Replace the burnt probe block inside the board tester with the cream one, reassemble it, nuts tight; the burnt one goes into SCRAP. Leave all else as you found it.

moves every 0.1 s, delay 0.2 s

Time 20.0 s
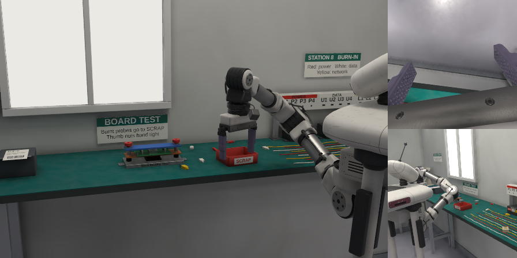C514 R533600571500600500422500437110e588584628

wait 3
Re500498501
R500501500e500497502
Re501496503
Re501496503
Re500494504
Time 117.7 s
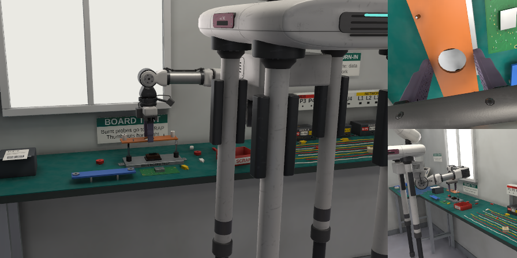C514 R457609649500600500528500404057e546553663

R450490474e449496488
R449489475e448494484
R450491475e449495481
R450495475e449498478
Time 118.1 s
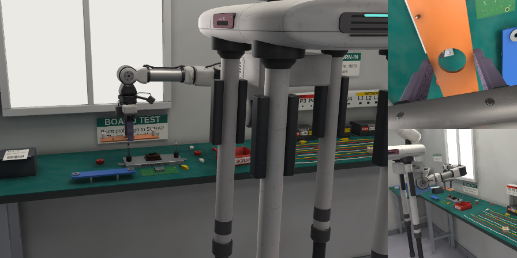C514 R441606641501600500528500404057e526551660

R451505475e453505477
R452514476500500501500e454509475
R458527479e461515477
R466537483e468520480
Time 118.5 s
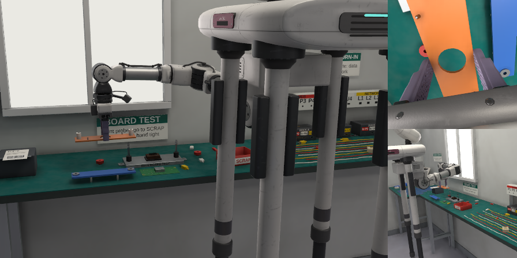C514 R419603630501600500528500404057e506550652

R477546489e480524487
R486548494e488524492
R493542498e494520496
R497532499
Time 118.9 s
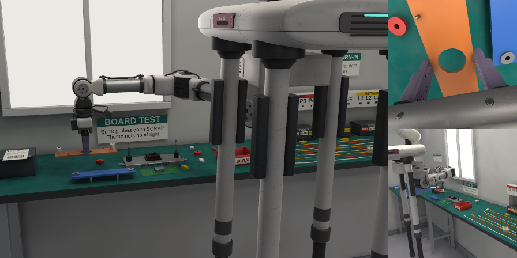C514 R404617623500600500528500404057e492557643

R499520500
R500513500500500500514
R500506500
hold
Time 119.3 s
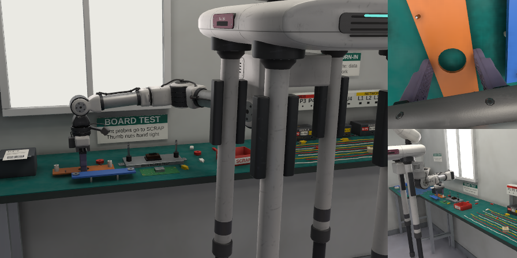C514 R402631622500600500528500404057e490564642

hold
hold
hold
hold
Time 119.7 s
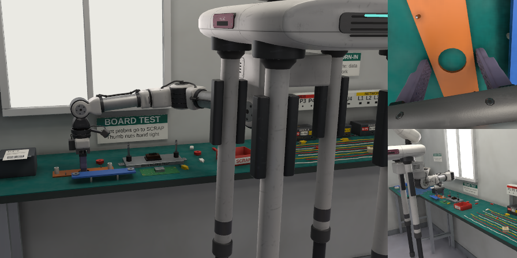C514 R402632623500600500528500404070e490565642

hold
R500495500500500500484
R501487500
R502476501
R506467503
R516462508e517478512
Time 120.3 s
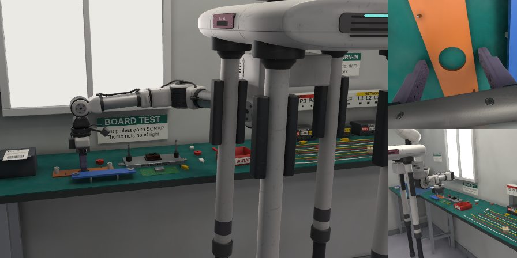C514 R402630622500600500528500404071e490564642

R528462514e527477519
R539470520e536481524
R545480523e543489526
R549488524e546493525
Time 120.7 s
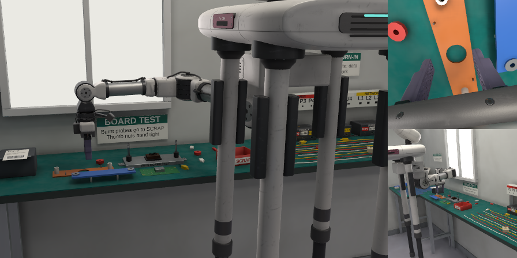C514 R408616625500600500528500404055e496556647

R550490525e550493523
R550490525e549492519
R550490526e550494516
R550491525e551495513
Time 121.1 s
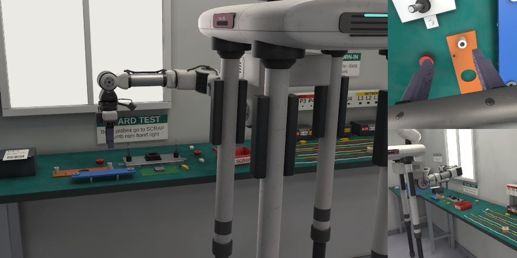C514 R427609635499600500528500404055e515552657

R549491525e551496510
R547492524e550497507
R543496522e544499504
R532507516
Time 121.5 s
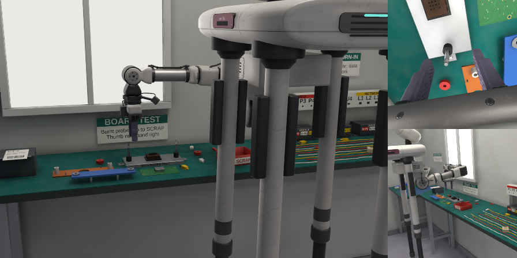C514 R447606644499600500528500404055e536550662

R521517510
R510520505
R504515502
R500508500
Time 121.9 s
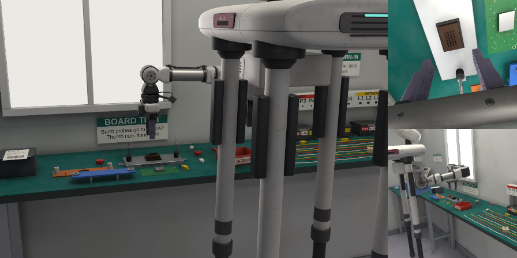C514 R461607651499600500528500404055e550552663

hold
hold
hold
R500505500
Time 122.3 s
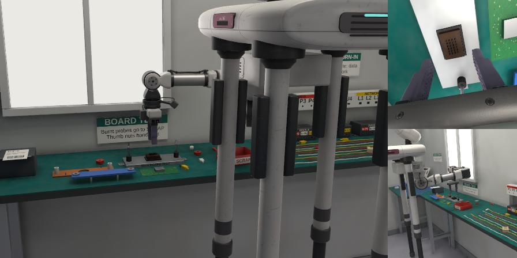C514 R462611652500600500528500404055e551554664

R500512500
R499521500
R499525500e499510501
R500524500e497508500
R500520499
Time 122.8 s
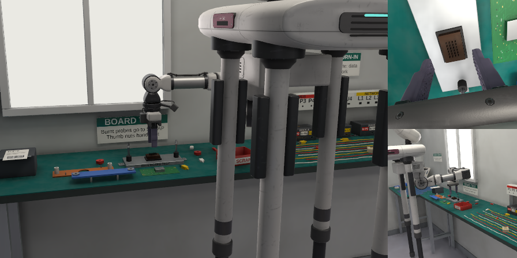C514 R462616652500600500528500404055e551557664

R500517500
R500513500501500500500
R500508500
hold
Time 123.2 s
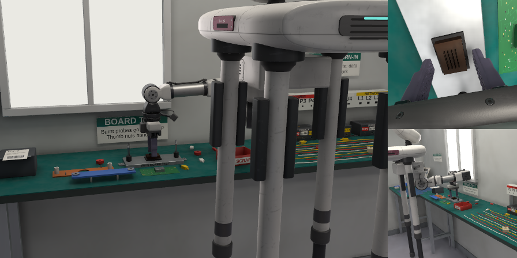C514 R462624652500600500528500404055e551560664

hold
R500500500500500500460
R500500500500500500460
R500500500500500500460
hold
R500500500500500500460
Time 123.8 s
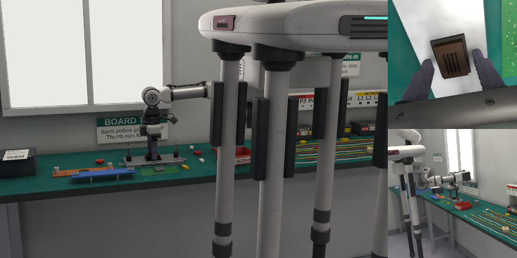C514 R461626651500600500528500404055e551561664

R500500500500500500461
hold
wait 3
R500495500
R500488500
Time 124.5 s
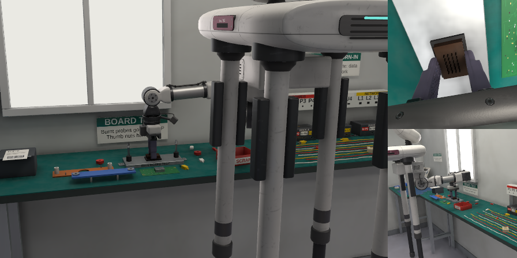C514 R461626651500600500528500404035e551561664

R501478500
R504470500
R511462500e511481498
R519457501e520478497
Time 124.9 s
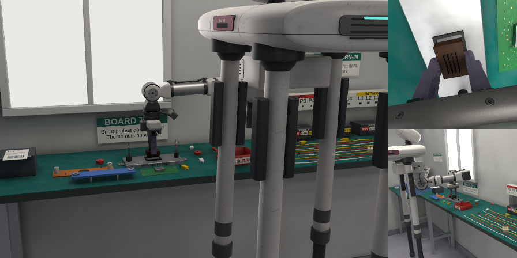C514 R462622652500600500528500404035e551559664

R532462502e531480495
R542473502e542487493
R550488503e550496491
R553498503e553501488
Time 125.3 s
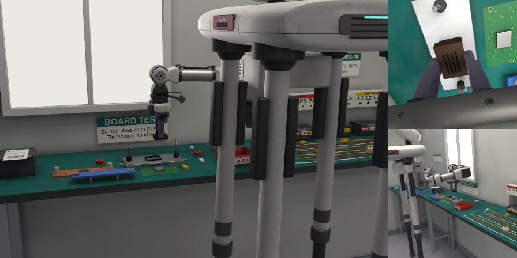C514 R471605652500600501528501404035e558551663

R554506503e554506485
R554510503e553510482
R554510504e552510478
R554510504e551510474
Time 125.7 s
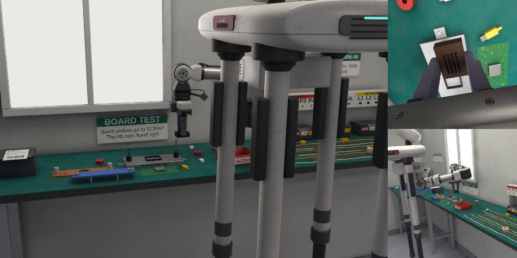C514 R492605653499600501528501404035e580551658

R554510503e550511470
R554510503e549511466
R554510503e547509462
R554510503e544510459
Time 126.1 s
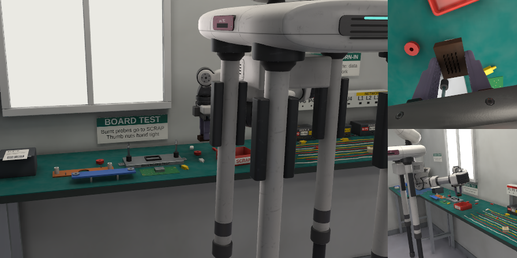C514 R514609654499600501528501404035e601556647

R551510502499500499500e539508459
R546509502
R536507502
R524504502
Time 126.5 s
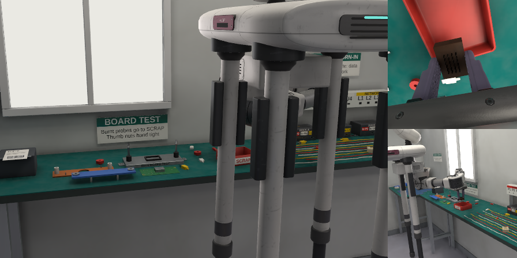C514 R534613655500600500528500404035e619560631

R512502501
hold
hold
hold
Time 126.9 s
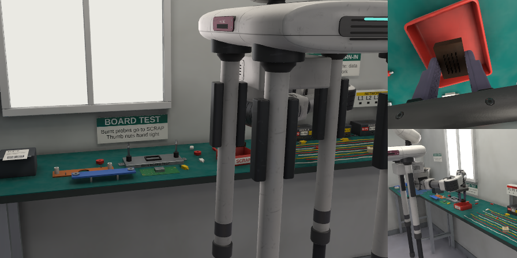C514 R543614656500600500528500404035e626562622

R498506499
R497513498
R497523497e500507501
R499527499
R500526499
